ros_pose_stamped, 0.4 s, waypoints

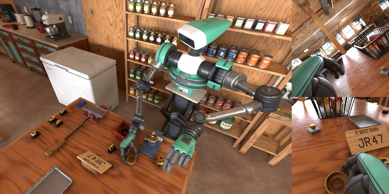R 650 32 17, 24 57 -79, 92 -39 0, 33, tips 16 13 124, 15 78 126, 7 44 70, -10 40 62, -21 39 56. L 657 251 242, 58 3 -81, -81 -4 -58, 46, tips 15 -16 124, 24 -77 125, 6 -77 125, -10 -40 66, -22 -39 59. Base. Camera 944 328 794, -62 -47 -62, -64 77 6
right_pose: {position: {x: 0.6495, y: 0.0319, z: 0.0165}, orientation: {x: -0.788, y: -0.523, z: -0.271, w: 0.179}}
right_gripper: {position: 0.0331}
right_thumb: {thumb_x: 0.0156, thumb_y: 0.0128, thumb_z: 0.1242}
right_index: {index_x: 0.0153, index_y: 0.0780, index_z: 0.1255}
right_middle: {middle_x: 0.0067, middle_y: 0.0439, middle_z: 0.0699}
right_ring: {ring_x: -0.0098, ring_y: 0.0399, ring_z: 0.0619}
right_little: {little_x: -0.0208, little_y: 0.0395, little_z: 0.0557}
left_pose: {position: {x: 0.6565, y: 0.2509, z: 0.2418}, orientation: {x: -0.689, y: 0.658, z: -0.209, w: 0.223}}
left_gripper: {position: 0.0460}
left_thumb: {thumb_x: 0.0151, thumb_y: -0.0161, thumb_z: 0.1243}
left_index: {index_x: 0.0239, index_y: -0.0769, index_z: 0.1251}
left_middle: {middle_x: 0.0059, middle_y: -0.0773, middle_z: 0.1248}
left_ring: {ring_x: -0.0098, ring_y: -0.0403, ring_z: 0.0657}
left_little: {little_x: -0.0215, little_y: -0.0394, little_z: 0.0594}
base: {forward: 0.0000, left: 0.0000, turn_left: 0.000}

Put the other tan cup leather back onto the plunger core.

right_pose: {position: {x: 0.6279, y: 0.0295, z: 0.0672}, orientation: {x: -0.787, y: -0.523, z: -0.272, w: 0.180}}
right_gripper: {position: 0.0177}
right_thumb: {thumb_x: 0.0159, thumb_y: 0.0224, thumb_z: 0.1233}
right_index: {index_x: 0.0161, index_y: 0.0694, index_z: 0.1247}
right_middle: {middle_x: 0.0067, middle_y: 0.0439, middle_z: 0.0649}
right_ring: {ring_x: -0.0097, ring_y: 0.0408, ring_z: 0.0572}
right_little: {little_x: -0.0208, little_y: 0.0396, little_z: 0.0523}
left_pose: {position: {x: 0.6565, y: 0.2508, z: 0.2417}, orientation: {x: -0.689, y: 0.658, z: -0.209, w: 0.223}}
left_gripper: {position: 0.0456}
left_thumb: {thumb_x: 0.0151, thumb_y: -0.0164, thumb_z: 0.1243}
left_index: {index_x: 0.0238, index_y: -0.0768, index_z: 0.1251}
left_ring: {ring_x: -0.0098, ring_y: -0.0403, ring_z: 0.0653}
base: {forward: 0.0000, left: 0.0001, turn_left: 0.000}
